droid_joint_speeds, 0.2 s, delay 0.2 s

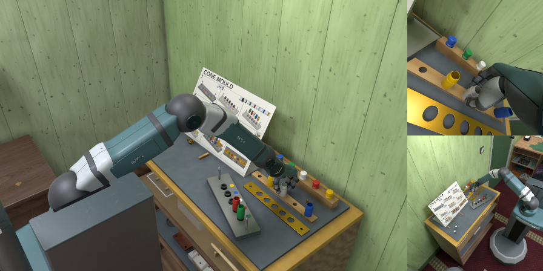R joints 99 59 80 3 0, -37 -676 911, 0 0 -100, -16 -99 0, 24, tips 15 27 124, 24 66 125, 6 65 125. Torso joints 740. Base. Camera -685 149 1918, 64 -47 -60, -60 -80 -1

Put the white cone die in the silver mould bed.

[0.00, -0.09, 0.09, 0.00, 0.00, 0.93, 0.000, -0.008, 0.000, 0.000, -0.007, 0.000, 0.000, 0.000, 0.000, 0.000, 0.000, 0.000, 0.00]
